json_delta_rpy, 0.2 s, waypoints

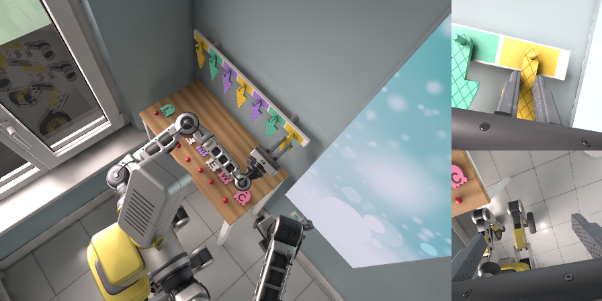R 330 -233 286, 0 0 -100, 0 -100 0, 110. L 592 9 274, 90 11 41, 12 -99 0, 18. Base. Camera 98 -226 1178, 29 32 -90, 84 -54 8

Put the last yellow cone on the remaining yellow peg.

{"left": {"position": {"x": 4.9, "y": 0.8, "z": 0.0}, "grip": 0.00}, "base": {"forward": 0.1, "left": 0.0, "turn_left": 0.0}}
